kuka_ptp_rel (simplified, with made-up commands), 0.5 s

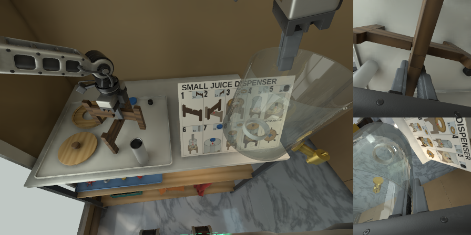R joints 136 41 -115 109 -60 105 -14, 361 -225 1182, -9 -30 -95, 96 -28 0, 5. L joints 100 33 -125 89 -80 61 129, 485 190 905, 1 0 -100, 98 -20 1, 16. Torso joints 465. Base. Head -3 52. Camera 116 -4 1331, 62 -3 -78, -5 -100 0

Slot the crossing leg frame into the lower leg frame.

R: GRIP(0.0)
L: PTP_REL {A1 -1.52, A2 -0.54, A3 -0.30, A4 -0.94, A5 -0.73, A6 -1.17, A7 0.06}
L: GRIP(0.7)
